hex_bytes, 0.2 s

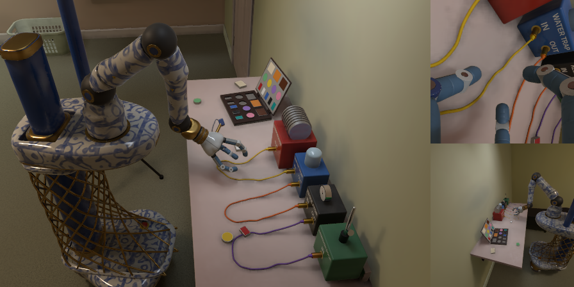R 78 923 1005, 80 59 -10, 20 -43 -88, 56, tips 0 -36 146, 31 18 147, -31 18 147. Base. Camera 1002, 0 65 76, 100 0 0

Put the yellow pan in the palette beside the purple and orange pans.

6C7A0881A7AB8028409C2800800800800800800800800800800800800
